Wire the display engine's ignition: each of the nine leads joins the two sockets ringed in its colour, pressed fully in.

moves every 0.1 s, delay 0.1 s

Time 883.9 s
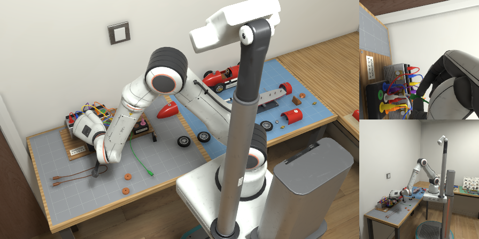C546 R412786512509562578409473532000t525551655i526578657m509562597r486559586l470557578e490663448

R491499503517487483500
R493502502515488484500
R496502501512491488500
R500502500508494492500
R501501499504497496500
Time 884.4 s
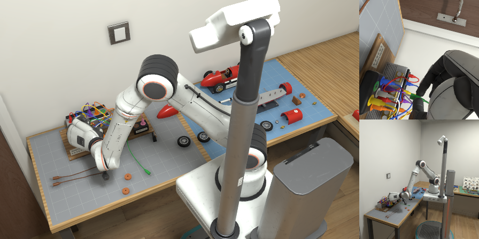C546 R408786514506537593401493509000t525551655i526578657m509562597r486559586l470557578e485668448

hold
Rm500500499r500500499
Rm500500498r500501498l500501498
Rm500500497r499501497
Rl500501498
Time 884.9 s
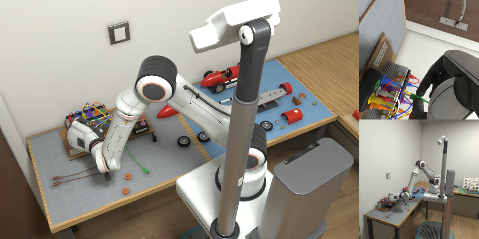C546 R408786514506536593401494509000t525551655i526578657m509562595r486559585l469558577e485668448

Rm500501498
hold
hold
hold
hold
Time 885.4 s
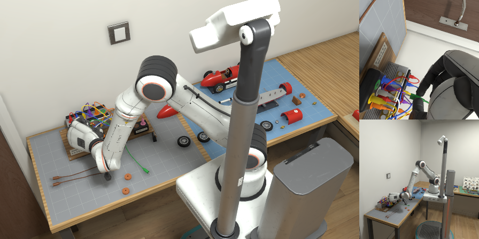C546 R408786514506536593401494509000t525551655i526578657m510563593r485559584l469558576e485668448

hold
hold
hold
hold
hold
